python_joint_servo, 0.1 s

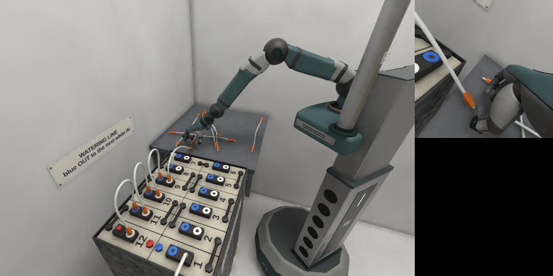R joints -55 64 82 -7 13, 432 570 875, -7 14 -99, 71 70 5, 16, tips 17 25 106, 17 68 108, 6 43 74. Torso joints 744. Base. Camera -408 858 1479, 77 -35 -54, -42 -91 -1
arm.servo_j([-0.960, 1.109, 1.437, -0.114, 0.229])
arm.gripper.move(0.016)
arm.move_thumb(0.017, 0.025, 0.106)
arm.move_index(0.017, 0.068, 0.108)
arm.move_middle(0.006, 0.043, 0.074)
torso.move(0.744)
base.move(0.000, 0.000, 0.000)

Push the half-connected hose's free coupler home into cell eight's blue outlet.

arm.servo_j([-0.967, 1.129, 1.417, -0.114, 0.235])
arm.move_middle(0.007, 0.043, 0.074)
